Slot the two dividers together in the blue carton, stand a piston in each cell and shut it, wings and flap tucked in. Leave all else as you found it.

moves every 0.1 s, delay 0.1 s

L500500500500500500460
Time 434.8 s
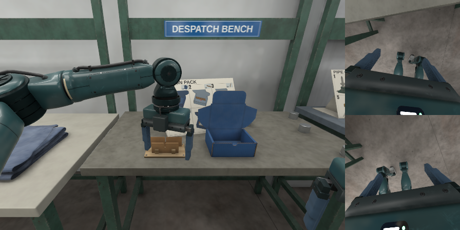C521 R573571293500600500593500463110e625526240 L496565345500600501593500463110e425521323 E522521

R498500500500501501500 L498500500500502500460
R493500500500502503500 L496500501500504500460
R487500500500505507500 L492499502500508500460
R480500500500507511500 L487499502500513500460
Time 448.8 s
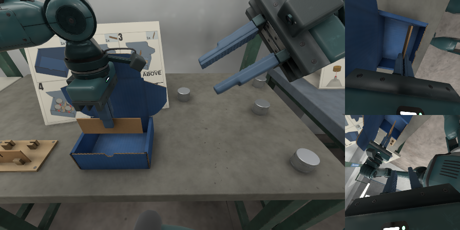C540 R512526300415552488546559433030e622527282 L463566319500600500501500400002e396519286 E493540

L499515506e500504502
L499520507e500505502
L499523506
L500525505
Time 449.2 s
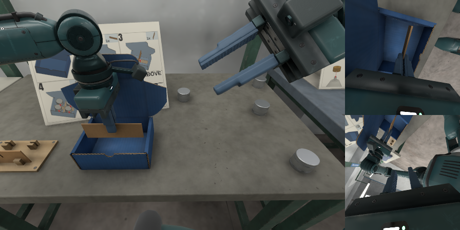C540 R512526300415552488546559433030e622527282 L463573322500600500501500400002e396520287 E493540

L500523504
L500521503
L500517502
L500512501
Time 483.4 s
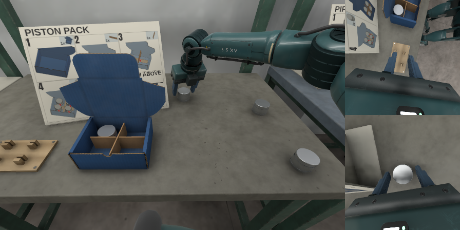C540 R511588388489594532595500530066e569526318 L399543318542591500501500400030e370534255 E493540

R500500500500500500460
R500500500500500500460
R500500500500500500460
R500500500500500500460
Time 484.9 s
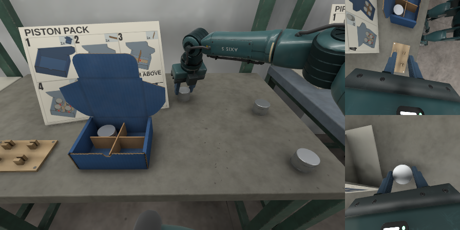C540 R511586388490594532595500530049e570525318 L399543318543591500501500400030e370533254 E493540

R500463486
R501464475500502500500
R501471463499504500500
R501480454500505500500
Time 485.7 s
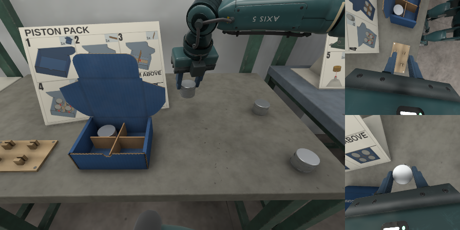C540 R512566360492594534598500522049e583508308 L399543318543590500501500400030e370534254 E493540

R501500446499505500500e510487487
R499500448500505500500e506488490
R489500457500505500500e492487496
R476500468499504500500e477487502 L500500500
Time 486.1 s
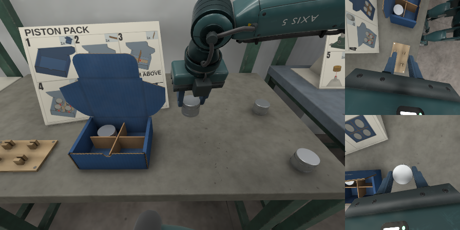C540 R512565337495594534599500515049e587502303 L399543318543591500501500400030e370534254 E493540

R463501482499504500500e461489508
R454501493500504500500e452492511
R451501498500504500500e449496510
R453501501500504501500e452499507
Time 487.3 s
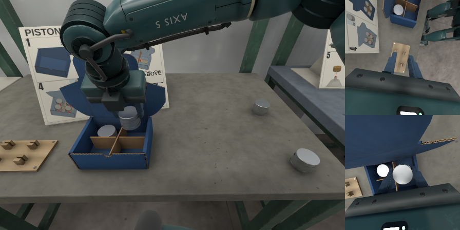C540 R473567329500594534600500501049e546499307 L399543318542591500501500400030e370533254 E493540

hold
R500502503
R499505505
R498509506
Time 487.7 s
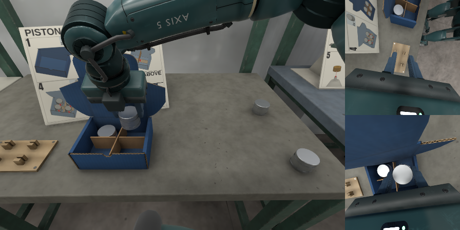C540 R473567330499594534600500501049e546499308 L399543318543591500501500400030e370533255 E493540

R498512507
R498517505
R499519502
R497515499
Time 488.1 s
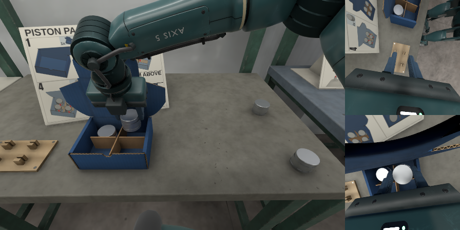C540 R472573333499594534600500501049e545502309 L399543318542591500501500400030e370534254 E493540

R495510499
R494504500
R494501500
R496500500
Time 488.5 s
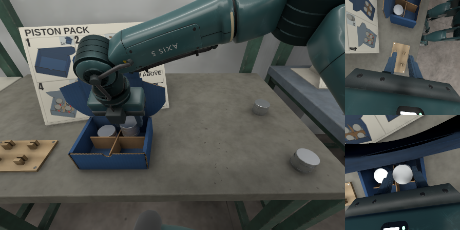C540 R470578333499594534600500501049e542505310 L399543318542591500501500400030e370534254 E493540

R498499500
R502500500
R506501499
R508506500
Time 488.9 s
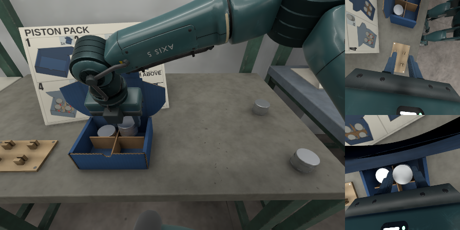C540 R469578333499594534600500501049e541505310 L399543318543591500501500400030e370534254 E493540

R507512501
R504517500
R502517500
R500512500
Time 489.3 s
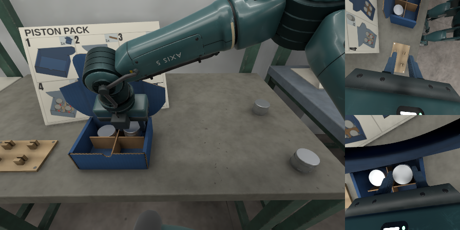C540 R472583333499594534600500501049e543507311 L399543318543591500501500400030e370534254 E493540

R499507499
hold
hold
R500500500500500500510
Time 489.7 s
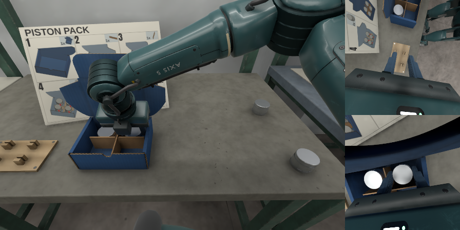C540 R472587332499594534600500501049e542509312 L399543318543591500501500400030e370534254 E493540

R500500500500500500504
hold
R501496500
R501490500e501493497
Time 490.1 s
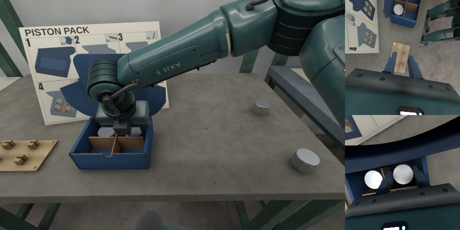C540 R472587333499594534600500501053e542509312 L399543318543591500501500400030e370534255 E493540

R500481500e502489495
R500474499e504487494
R504470496
R511470493
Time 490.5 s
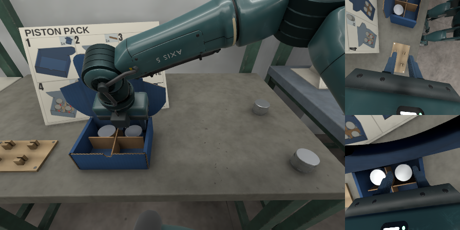C540 R472579332499594534600500501053e544504310 L399543318543591500501500400030e370534254 E493540

R522479489500501500500
R532489488500503499500
R540497495500503499500
R545500505500503500519
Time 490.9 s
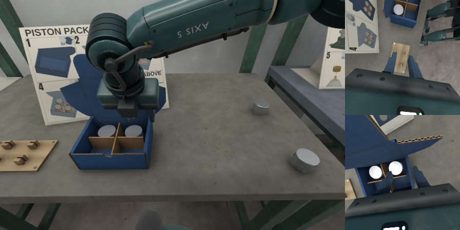C540 R481570328500594534600500499053e553498308 L399543318543590500501500400030e370534254 E493540

R547502514499503500500e545501496
R548502518e544504494
R548502520500502500500e544507492
R549503520500503500500
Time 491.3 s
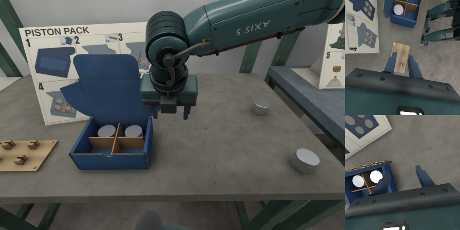C540 R502570333501594534600500496071e573499306 L399543318543590500501500400030e370534254 E493540

R549503520500503499500
R548502520500503499500
R548502520500503499500
R549502520500503500500e533511483
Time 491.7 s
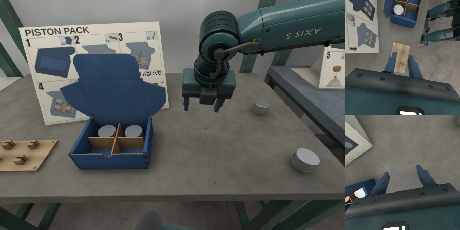C540 R523571342503594534600500491072e592504301 L399543318543590500501500400030e370534254 E493540

R548502520500503500500
R548501520500503500500
R548502520500503499500
R549502521501503499500
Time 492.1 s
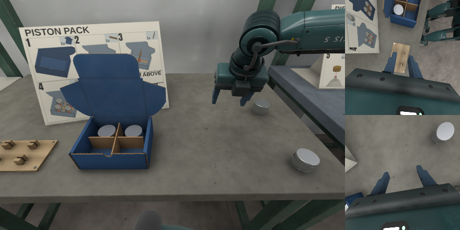C540 R544572350504594533599501487072e606510294 L399543318543590500501500400030e370534254 E493540

R548503520500503500500e519512485
R548503520500503500500e516510486
R546501519501503499500e513511489
R542501517e510509491
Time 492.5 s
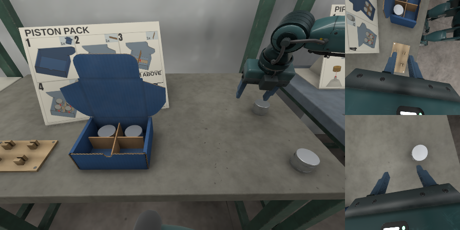C540 R566574359505594533599501483072e615516288 L399543318543590501501500400030e370534254 E493540

R532501513500502500500
R521500509
R510501505
hold
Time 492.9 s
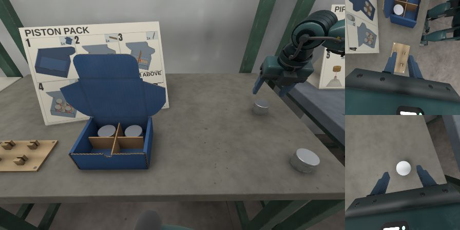C540 R580574365506594533598500480072e618519285 L399543318543591500501500400030e370534254 E493540

hold
hold
hold
R499504501500500500497
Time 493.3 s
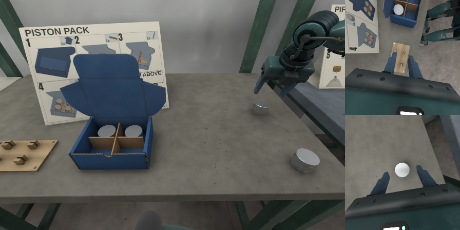C540 R581574366507594533598500480072e618520285 L399543318543591500501500400030e370534254 E493540

R498511502500500500497
R497518503e500511505
R498522502
R499523501
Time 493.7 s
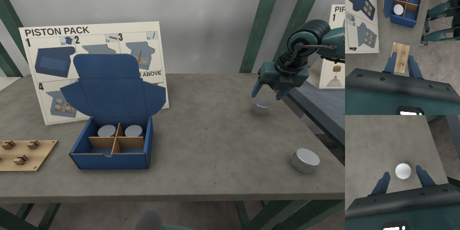C540 R580580367507594533598500480069e618522286 L399543318542591500501500400030e370533254 E493540

R499520501500500500497
R500514500
R500508500
hold
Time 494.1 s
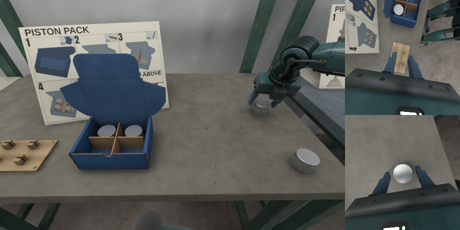C540 R580587367507594533598500480066e618525287 L399543318542591500501500400030e370533254 E493540

hold
R500500500500500500460
R500500500500500500460
R500500500500500500460
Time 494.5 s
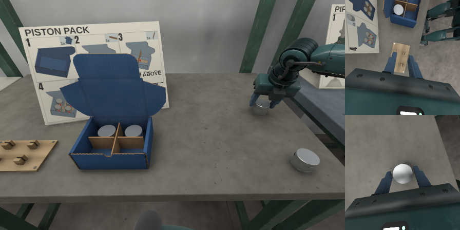C540 R580588367507594533598500480053e618525288 L399543318543591500501500400030e370533255 E493540

R500500500500500500460
R500500500500500500490
R500500500500500500490
R500500500500500500490
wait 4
R500496500
R500490500
R499479500
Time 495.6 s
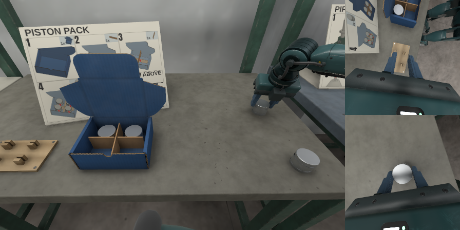C540 R580588367507594533598500480049e618525287 L399543318542591500501500400030e370533254 E493540

R497470498
R488464493500499500500
R479464487
R469471482500498500500e495485500
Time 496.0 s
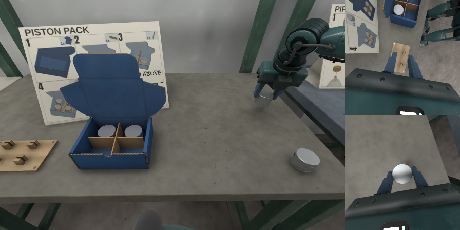C540 R577576365506594533598500481049e617522286 L399543318542591500501500400030e370533254 E493540

R462479478500497500500e492484503
R457487474500497500500e490485505
R455494474500498500500e488487508
R454498473500498500500e485487511
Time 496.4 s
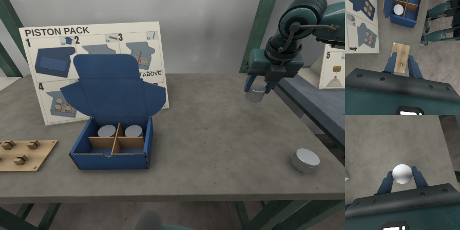C540 R562566356505594534599500484049e614515288 L399543318542591500501500400030e370534254 E493540

R454499473500497500500e482486512
R454499473500497500500e479485513
R454500473500497501500e475485515
R454500474500497501500e472484515
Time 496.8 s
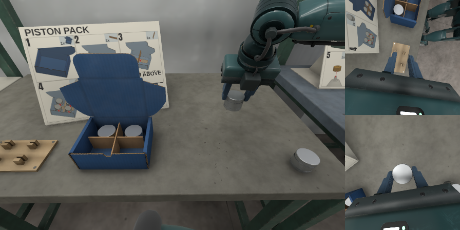C540 R541565344505594534599499488049e606509293 L399543318542591500501500400030e370533255 E493540

R454500473499497500500e468483515
R454499473500497500500
R454499473
R455499473500498501500
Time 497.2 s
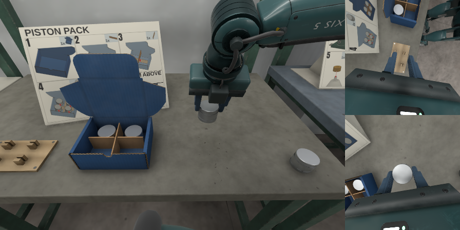C540 R521565332503594534600500492049e592502300 L399543318542591500501500400030e370534254 E493540

R454500474499497500500e457486509
R454500476499497500500e454487507
R454500480500497500500e455491506
R455500486500497501500e456496505
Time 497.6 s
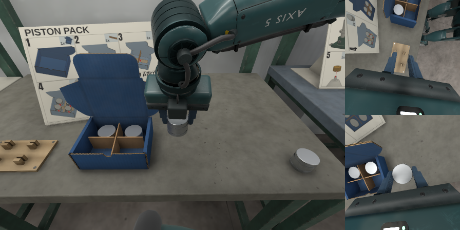C540 R501565321502594534600499495049e572496304 L399543318542591500501500400030e370533255 E493540

R456501492500497501500e457499503
R458501497
R461501499500498500500
R471501499
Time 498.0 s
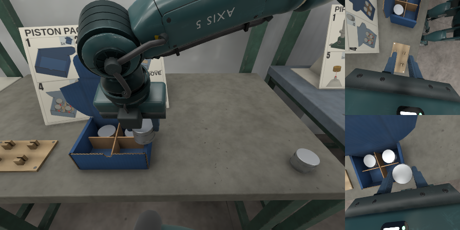C540 R481566317501594534600500499049e553495306 L399543318542591500501500400030e370534254 E493540

R481500499
R491499500500499501500
hold
hold
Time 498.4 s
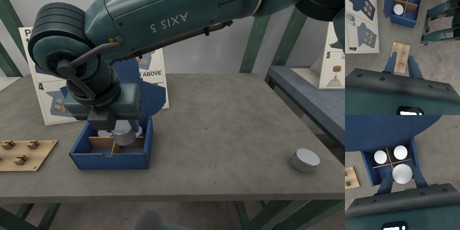C540 R472566317500594534600500501049e544497306 L399543318542591500501500400030e370534254 E493540

hold
R500502501
R501506501
R501511500
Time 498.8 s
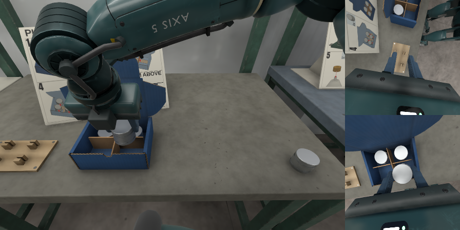C540 R472567317500594534600500501049e544497306 L399543318543591500501500400030e370534255 E493540

R501515500
R500519500
R500522500
R500523500
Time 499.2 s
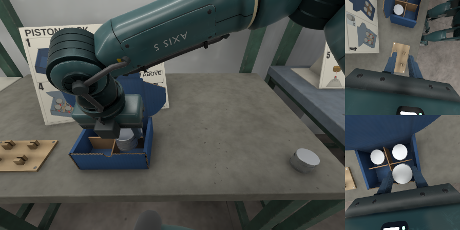C540 R472573317500594534600500501049e543500307 L399543318542591500501500400030e370534254 E493540

R500523500
R500519500e494505502
R500516500
R500510500
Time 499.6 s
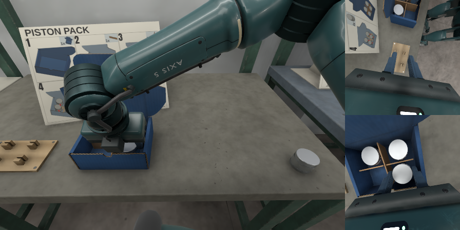C540 R472583317500594534600500501049e541503309 L399543318542591500501500400030e370534254 E493540

R500506500
hold
hold
hold
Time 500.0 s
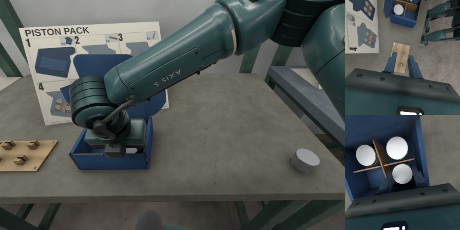C540 R472587317500594534600500501049e540505310 L399543318543591500501500400030e370534254 E493540

R500500500500500500510
R500500500500500500504
R500497500
R501494499
R501486499
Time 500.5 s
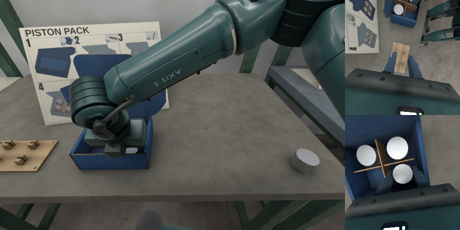C540 R472586317500594534600500501053e540505310 L399543318543591500501500400030e370534254 E493540

R500478500
R502472501
R507470500
R517474501
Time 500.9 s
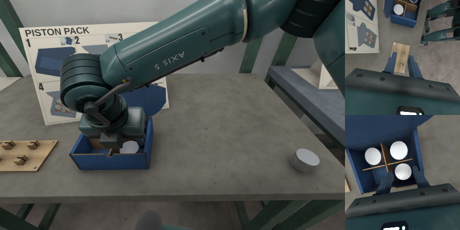C540 R473578317499594534600500501053e543501308 L399543318543591500501500400030e370534254 E493540

R530484502500499500500
R540492506500498500500e542494497
R545498509500497500500
R548500511500497500519
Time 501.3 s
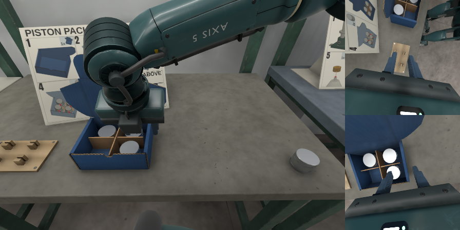C540 R485569318499594534600500503053e557497307 L399543318543590500501500400030e370534254 E493540

R549502513500498499500
R549502511500498499500e550507490
R549502507500498499500e551508485
R549502502500497500500e551512481
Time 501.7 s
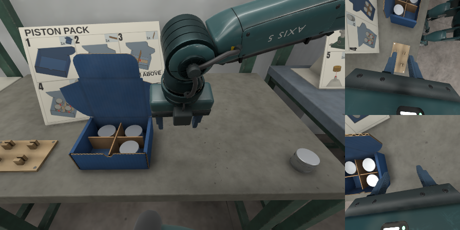C540 R506570323497594534600500507072e580500304 L399543318543590500501500400030e370534254 E493540

R550503496500497499500
R550503492500498499500
R549503490500498499500
R549503490500498499500
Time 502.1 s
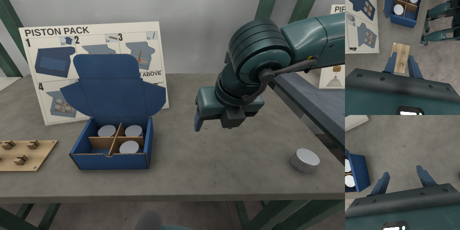C540 R528571322496594534599500511072e603507294 L399543318543590500501500400030e370534254 E493540

R550503490500498499500
R549503490500498500500
R550503489500498500500
R551503489500498499500
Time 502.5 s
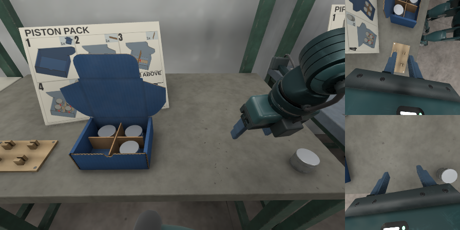C540 R549573317494594534599501515072e624522276 L399543318543590500501500400030e370534254 E493540

R550503490500497499500
R548503490499497499500
R547503490499498499500e503548457
R540502492500499499500
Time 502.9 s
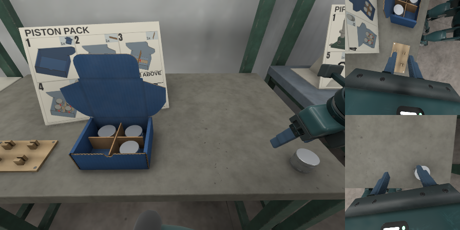C540 R571574312492594534598501520072e633544253 L399543318543590500501500400030e370534254 E493540

R527502495500499499500
R516501497
R508500499
hold
